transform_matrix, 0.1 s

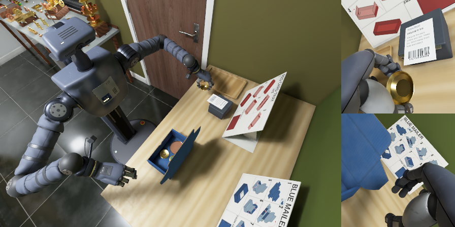R 495 -236 274, 22 12 -97, 84 47 25, 35, tips 15 22 124, 23 72 125, 6 72 125, -10 40 66, -21 39 60. L 448 467 117, 1 1 -100, -93 -36 -1, 47, tips 16 -16 125, 24 -78 126, 6 -78 126, -10 -41 63, -22 -40 57. Base. Camera 778 -205 969, -39 37 -84, 79 60 -9
right matrix: -0.489 0.844 0.221 0.495 0.873 0.472 0.125 -0.236 0.001 0.253 -0.967 0.274; gripper: 0.035; thumb: 0.015 0.022 0.124; index: 0.023 0.072 0.125; middle: 0.006 0.072 0.125; ring: -0.010 0.040 0.066; little: -0.021 0.039 0.060
left matrix: 0.361 -0.932 0.008 0.448 -0.932 -0.361 0.008 0.467 -0.005 -0.011 -1.000 0.117; gripper: 0.047; thumb: 0.016 -0.016 0.125; index: 0.024 -0.078 0.126; middle: 0.006 -0.078 0.126; ring: -0.010 -0.041 0.063; little: -0.022 -0.040 0.057
base: 0.000 0.000 0.000

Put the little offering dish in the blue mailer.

right matrix: -0.489 0.844 0.220 0.495 0.873 0.472 0.125 -0.236 0.002 0.253 -0.967 0.274; ring: -0.010 0.040 0.065
left matrix: 0.294 -0.956 0.018 0.457 -0.956 -0.294 0.006 0.417 0.000 -0.019 -1.000 0.119; gripper: 0.045; thumb: 0.015 -0.017 0.125; index: 0.024 -0.077 0.126; middle: 0.006 -0.077 0.126; little: -0.021 -0.039 0.057
